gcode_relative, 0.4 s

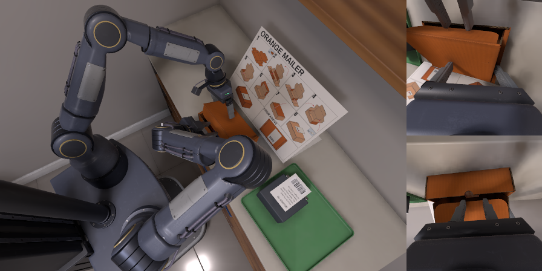R 445 10 91, 77 -7 -64, 10 100 1, 40. L 540 47 96, -3 -33 -94, 9 94 -33, 100. Base. Camera 232 -288 865, 21 35 -91, 78 -62 -6

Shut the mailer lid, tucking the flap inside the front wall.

T1 G91 G1 X-3.4 Y0.5 Z-5.2
T2 G91 G1 X-0.1 Y-2.9 Z-5.1 A4.8 B-0.3 C-0.1 S100.0
